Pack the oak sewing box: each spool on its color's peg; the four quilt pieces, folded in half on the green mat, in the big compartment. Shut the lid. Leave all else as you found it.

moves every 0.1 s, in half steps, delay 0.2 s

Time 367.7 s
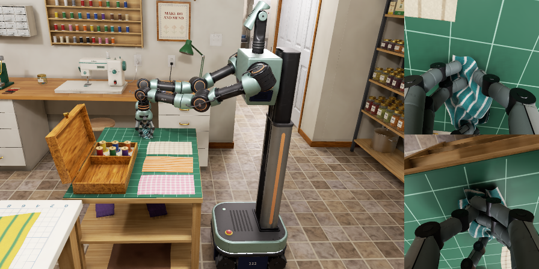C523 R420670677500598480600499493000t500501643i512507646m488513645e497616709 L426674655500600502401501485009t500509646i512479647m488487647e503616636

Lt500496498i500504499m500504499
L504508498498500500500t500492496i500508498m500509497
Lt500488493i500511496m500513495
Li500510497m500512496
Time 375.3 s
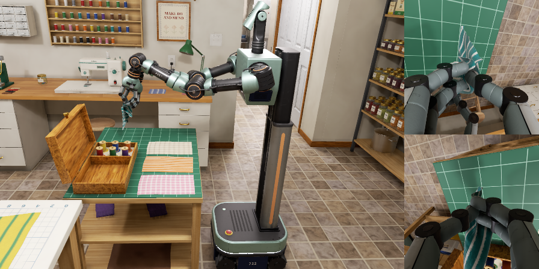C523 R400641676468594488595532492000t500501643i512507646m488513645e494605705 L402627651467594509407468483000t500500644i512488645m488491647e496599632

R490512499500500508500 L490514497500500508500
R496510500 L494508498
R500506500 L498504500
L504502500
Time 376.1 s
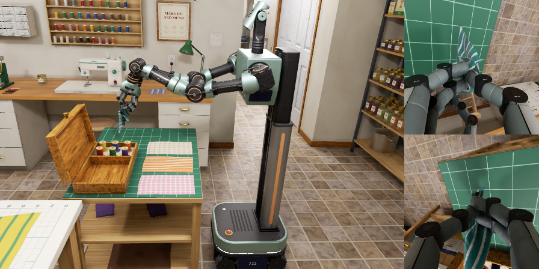C523 R397645676463592488593537491000t500501643i512507645m488513645e494607706 L399632650462592509408463484000t500500644i512488645m488491647e497603632

R516510501498500492500 L524518501501500490500
R516510503500500492500 L524520503501500488500
R518510501500500492500 L526522503501500488500
R518512501498500492500 L526522501501500488500
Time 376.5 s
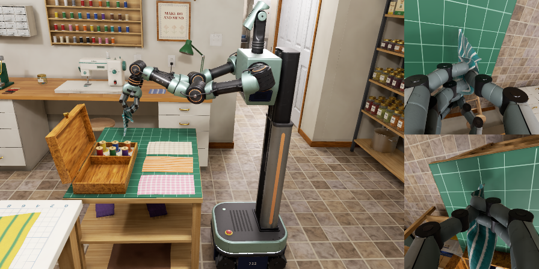C523 R399648676467594487594532491000t500501643i512507645m488513645e494608706 L404636651468594509406470483000t500500644i512488645m488491647e497605632

R518512501498500492500 L526522499501500490500
R518512503500498492500 L526522499501500488500
R518512501500498492500 L526522501501500488500
R518510501500500494500 L524520501499500488500
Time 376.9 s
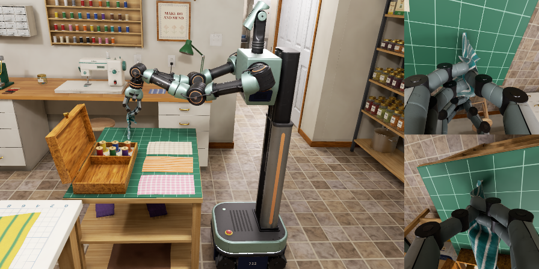C523 R403651676473595487596526491000t500501643i512507645m488513645e494608706 L409641651477597510404478483000t500500644i512488645m488491647e498607632

R518508501498500494500 L524522501501500490500
R518510501498500492500 L526522501501500490500
R518512503500500492500 L526522499501500490500
R518510503500500494500 L526522501501500490500
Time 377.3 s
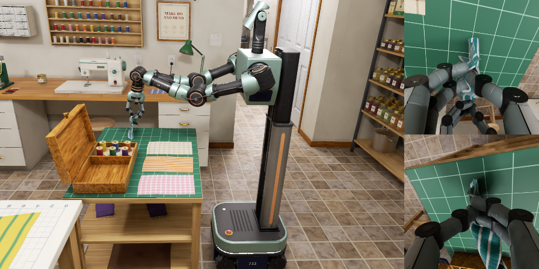C523 R406654676478597486597521492000t500501643i512507645m488513645e495609706 L413646651485598510402486483000t500500644i512488645m488491647e499608633

R518510501500500494500 L524522499503500490500
R518510501500500494500 L526522501503500490500
R518510501498500494500 L526522499501500490500
R518508501498500494500 L526522501500502492500
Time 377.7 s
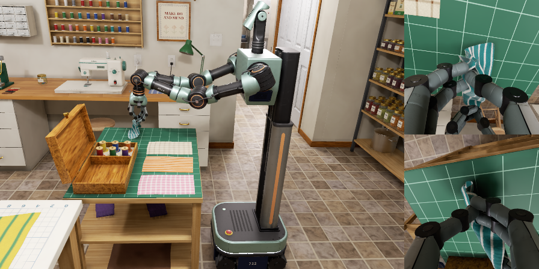C523 R409656677483598487598516492000t500501643i512507645m488513645e495610707 L418652652492599511402494483000t500500644i512488645m488491647e500611633

R518508503500500494500 L524520501500500492500
R520510501500500494500 L526522501501500490500
R518510501500500494500 L526522501501500490500
R518508501498500494500 L526522501502500492500
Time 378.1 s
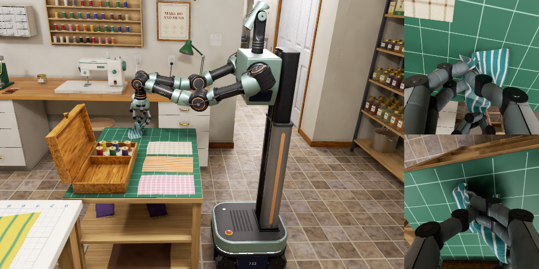C523 R412659677487598486599512492000t500501643i512507645m488513645e496612707 L423657652499599511401501483000t500500644i512488645m488491647e501614633

R518506501500500494500 L526522501504500492500
R518506501500500494500 L526520501506500494500
R518508501500500494500 L528520502506500494500
R520508503500500494500 L528522502506500496500
